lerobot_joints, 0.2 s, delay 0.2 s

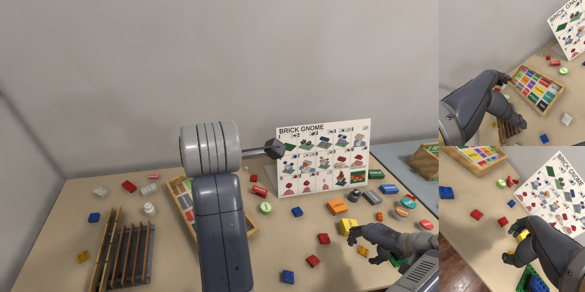R joints 58 19 10 81 34 -97 -82, 334 -497 86, 0 0 -100, 94 33 0, 48, tips 15 15 124, 24 78 125, 6 78 125, -10 40 66, -22 39 59. L joints -82 65 46 103 -66 -98 -1, 425 -49 381, 0 0 -100, -100 0 0, 96, tips 15 12 123, 21 -106 124, 4 -106 125, -13 -107 122, -28 -104 102. Torso joints 651. Base. Camera 116 -16 761, 75 -12 -65, -15 -99 0
{"right_j1.pos": 58.2, "right_j2.pos": 19.1, "right_j3.pos": 10.4, "right_j4.pos": 81.3, "right_j5.pos": 34.1, "right_j6.pos": -97.1, "right_j7.pos": -82.4, "right_grip.pos": 50, "right_thumb_x.pos": 14.9, "right_thumb_y.pos": 15.2, "right_thumb_z.pos": 124.1, "right_index_x.pos": 24.3, "right_index_y.pos": 78.1, "right_index_z.pos": 125.4, "right_middle_x.pos": 6.4, "right_middle_y.pos": 77.6, "right_middle_z.pos": 125.1, "right_ring_x.pos": -9.7, "right_ring_y.pos": 40.3, "right_ring_z.pos": 65.8, "right_little_x.pos": -21.7, "right_little_y.pos": 38.7, "right_little_z.pos": 59.1, "left_j1.pos": -81.6, "left_j2.pos": 65.0, "left_j3.pos": 45.9, "left_j4.pos": 102.8, "left_j5.pos": -66.5, "left_j6.pos": -98.1, "left_j7.pos": -1.0, "left_grip.pos": 100, "left_thumb_x.pos": 15.1, "left_thumb_y.pos": 12.0, "left_thumb_z.pos": 123.1, "left_index_x.pos": 21.1, "left_index_y.pos": -105.7, "left_index_z.pos": 124.2, "left_middle_x.pos": 4.0, "left_middle_y.pos": -106.2, "left_middle_z.pos": 125.3, "left_ring_x.pos": -12.5, "left_ring_y.pos": -106.9, "left_ring_z.pos": 121.5, "left_little_x.pos": -28.1, "left_little_y.pos": -104.4, "left_little_z.pos": 102.2, "t1.pos": 650.5, "forward.pos": 0.0, "left.pos": 0.0, "turn_left.pos": 0.0}

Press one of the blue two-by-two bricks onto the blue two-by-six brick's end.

{"right_j1.pos": 52.3, "right_j2.pos": 7.4, "right_j3.pos": 6.5, "right_j4.pos": 94.3, "right_j5.pos": 37.3, "right_j6.pos": -101.3, "right_j7.pos": -85.0, "right_grip.pos": 50, "right_thumb_x.pos": 15.0, "right_thumb_y.pos": 15.3, "right_thumb_z.pos": 124.1, "right_index_x.pos": 24.2, "right_index_y.pos": 78.1, "right_index_z.pos": 125.3, "right_middle_x.pos": 6.5, "right_middle_y.pos": 77.7, "right_middle_z.pos": 125.1, "right_ring_x.pos": -9.7, "right_ring_y.pos": 40.4, "right_ring_z.pos": 66.0, "right_little_x.pos": -21.3, "right_little_y.pos": 39.4, "right_little_z.pos": 58.8, "left_j1.pos": -81.7, "left_j2.pos": 65.0, "left_j3.pos": 46.0, "left_j4.pos": 102.8, "left_j5.pos": -66.5, "left_j6.pos": -98.1, "left_j7.pos": -0.9, "left_grip.pos": 100, "left_thumb_x.pos": 15.1, "left_thumb_y.pos": 12.0, "left_thumb_z.pos": 123.1, "left_index_x.pos": 21.1, "left_index_y.pos": -105.7, "left_index_z.pos": 124.2, "left_middle_x.pos": 4.0, "left_middle_y.pos": -106.2, "left_middle_z.pos": 125.3, "left_ring_x.pos": -12.5, "left_ring_y.pos": -106.9, "left_ring_z.pos": 121.5, "left_little_x.pos": -28.1, "left_little_y.pos": -104.4, "left_little_z.pos": 102.2, "t1.pos": 650.6, "forward.pos": 0.0, "left.pos": 0.0, "turn_left.pos": 0.0}
